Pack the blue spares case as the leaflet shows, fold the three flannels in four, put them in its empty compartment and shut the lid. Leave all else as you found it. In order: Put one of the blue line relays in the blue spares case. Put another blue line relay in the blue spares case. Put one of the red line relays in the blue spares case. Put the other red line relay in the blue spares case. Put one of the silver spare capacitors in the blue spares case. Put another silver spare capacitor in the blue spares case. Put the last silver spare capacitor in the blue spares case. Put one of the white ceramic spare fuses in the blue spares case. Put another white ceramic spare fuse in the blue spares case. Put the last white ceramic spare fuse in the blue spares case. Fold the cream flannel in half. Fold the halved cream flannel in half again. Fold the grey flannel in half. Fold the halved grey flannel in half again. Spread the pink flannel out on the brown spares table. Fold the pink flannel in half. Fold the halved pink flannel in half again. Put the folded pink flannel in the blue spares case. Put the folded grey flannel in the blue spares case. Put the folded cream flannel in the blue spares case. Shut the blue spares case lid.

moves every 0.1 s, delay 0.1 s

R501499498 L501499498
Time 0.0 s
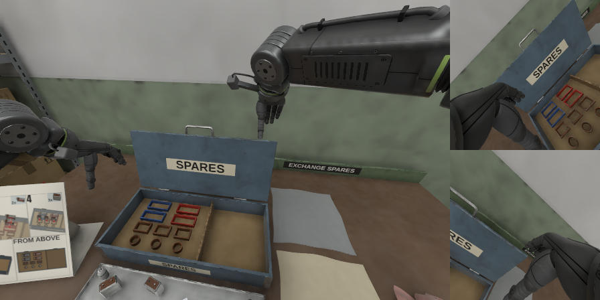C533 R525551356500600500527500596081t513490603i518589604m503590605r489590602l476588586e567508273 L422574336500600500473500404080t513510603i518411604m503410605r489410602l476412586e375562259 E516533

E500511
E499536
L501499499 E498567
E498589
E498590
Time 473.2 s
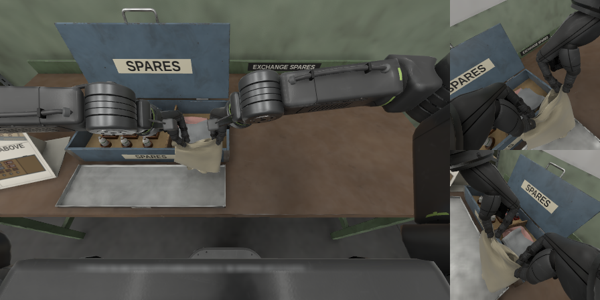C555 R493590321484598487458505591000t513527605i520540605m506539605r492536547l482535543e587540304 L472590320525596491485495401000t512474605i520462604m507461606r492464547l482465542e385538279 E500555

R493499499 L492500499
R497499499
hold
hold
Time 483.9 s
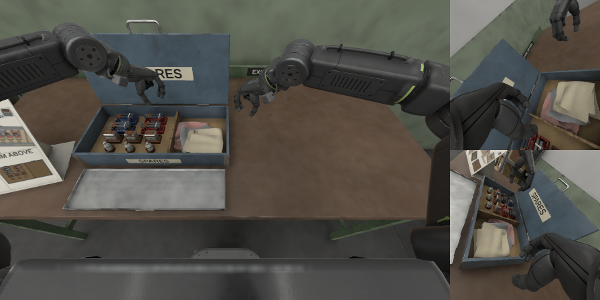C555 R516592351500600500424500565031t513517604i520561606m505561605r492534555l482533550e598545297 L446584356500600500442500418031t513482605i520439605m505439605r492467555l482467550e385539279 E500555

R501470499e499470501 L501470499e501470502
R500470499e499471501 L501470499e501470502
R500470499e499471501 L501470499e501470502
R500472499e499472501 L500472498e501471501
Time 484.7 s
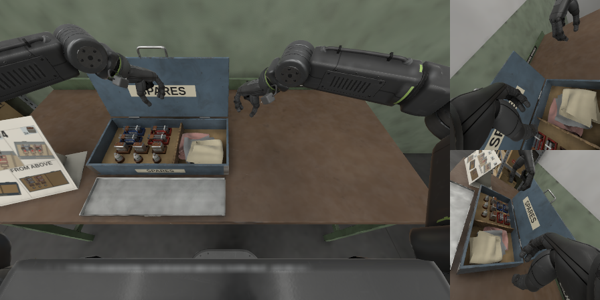C555 R516593351500600500424500565031t513517604i520561606m505561605r492534555l482533550e598546297 L446586356500600500442500418031t513482605i520439605m505439605r492467555l482467550e385540279 E500555

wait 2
R500498499
hold
R501499499 L500498499t500503500i500497500m500497500
R504500497 L498494503501497499500t500507500i500493500m500493500
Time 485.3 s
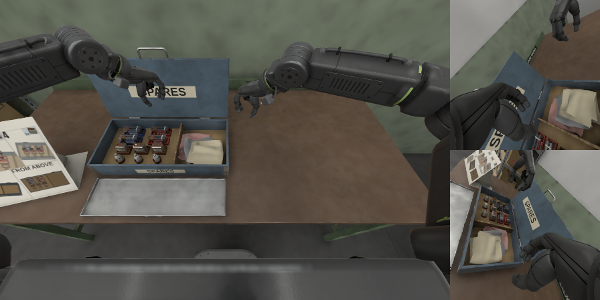C555 R516593351500600500424500565031t513517604i520561606m505561605r492534555l482533550e598545297 L446586356500600500442500418031t513482605i520439605m505439605r492467555l482467550e385539279 E500555

R507501495500501500500 L496488507503495499500t500507500m500493500
R512501491500502500500 L493480513505491498500
R517502488500503500500 L491473517507488497500
R520503486500503500500 L489467522509485496500
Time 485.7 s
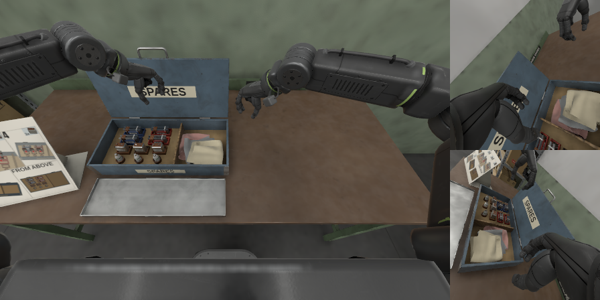C555 R519594349500600500425500566031t513517604i520561606m505561605r492534555l482533550e601545295 L444582359501600503448504415044t512489605i520432605m505432605r492467555l482467550e385538279 E500555

R523504485500503500500 L487464525510483496500
R524504484500503500500 L486462526510482496500
R525504484500503500500 L486463527510482496500
R524504484500504500500 L487465527511481496500e507488505
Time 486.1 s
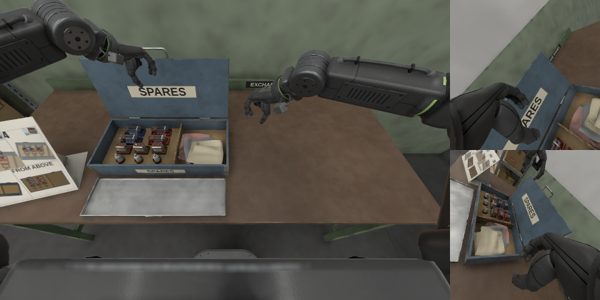C555 R526595345500600500427500568031t513517604i520561606m505561605r492534555l482533550e608547289 L440571368505599514465515407045t512490605i520432605m505431605r492467555l482467550e386535279 E500555

R524505484499504500500 L489469527511482496500
R524505484499504500500 L490474532510484498500
R524505484500503500500 L491479537509487499500
R524504484500503500500 L492484543509488499500
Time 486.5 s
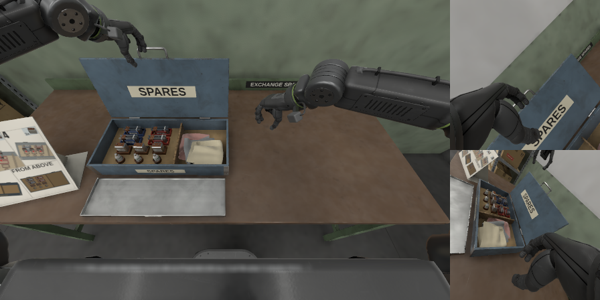C555 R534597340500600500430500572031t513517604i520561606m505561605r492534555l482533550e614548282 L436561378505596526484526405045t512490605i520432605m505431605r492467555l482467550e389532283 E500555

R524504484500503500500 L493490545509488499500
R524504484500504500500 L495498546508489500500e528499528
R523504485500504500500 L497504545506492500500
R521504486 L498511539504495500500
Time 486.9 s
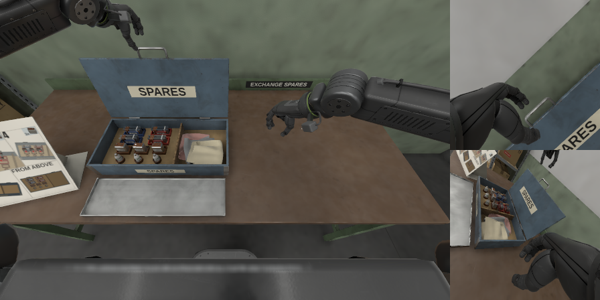C555 R540598335500600500433499574031t513517604i520561606m505561605r492534555l482533550e618549275 L434558392502594534496534406045t512490605i520432605m505431605r492467555l482467550e395532289 E500555

R518503488499503500500 L499515532
R514502490 L499515524
R510501492 L500513516
L499508509
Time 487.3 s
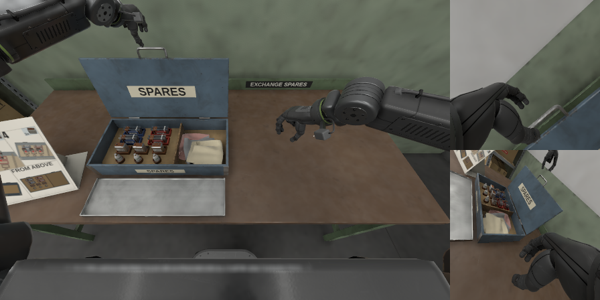C555 R547599332499600500435500576031t513517604i520561606m505561605r492534555l482533550e622550269 L433561404501593537500537407045t512490605i520432605m505431605r492467555l482467550e403534296 E500555

R502500497
hold
hold
hold
